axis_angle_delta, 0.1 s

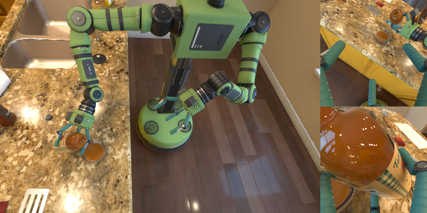R 493 -578 1022, 89 -36 -28, -5 -69 73, 90. L 460 -232 1162, 34 -81 -48, -53 -58 62, 102. Camera 713 -345 1704, -49 17 -85, 11 98 13

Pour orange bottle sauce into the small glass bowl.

right position: -0.2 0.4 1.8; rotation: 0.97 -0.25 -0.04 10.8; gripper: 8.0
left position: -0.1 0.1 0.1; rotation: -0.67 -0.70 0.23 0.1
